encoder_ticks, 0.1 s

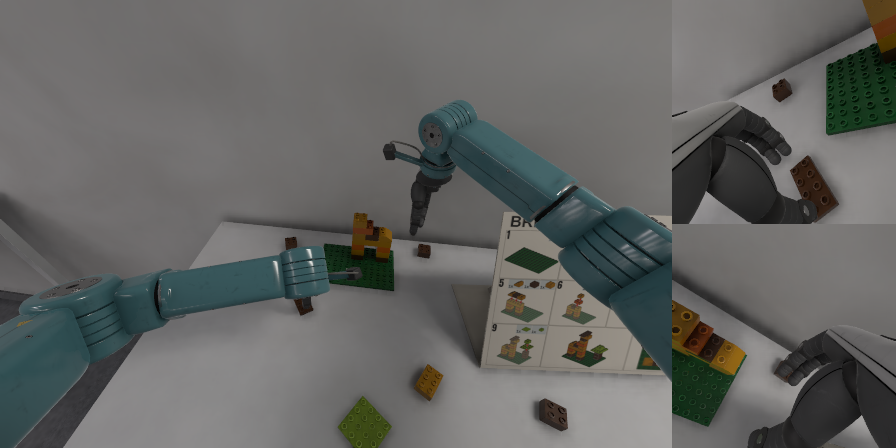R joints 84 18 -62 62 56 -98 55, 604 -155 155, -42 12 -90, 85 -30 -44, 62, tips 15 8 124, 21 86 126, 4 86 126. L joints 66 22 -81 104 24 -104 102, 497 94 45, 0 0 -100, -88 -48 0, 53, tips 15 -13 124, 21 -81 125, 4 -81 125. Torso joints 287. Base. Head 2 42. Camera 160 3 549, 74 3 -67, 4 -100 0
3002,2250,1339,2749,2688,932,2671,62,15,8,124,21,86,126,4,86,126,2801,2295,1132,3232,2325,868,3205,53,15,-13,124,21,-81,125,4,-81,125,287,0,0,2048,2071,2525

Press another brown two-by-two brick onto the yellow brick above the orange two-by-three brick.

3002,2247,1337,2748,2680,931,2690,62,15,8,124,21,85,126,4,86,126,2801,2295,1132,3232,2325,868,3205,53,15,-13,124,21,-81,125,4,-80,125,287,0,0,2048,2072,2525
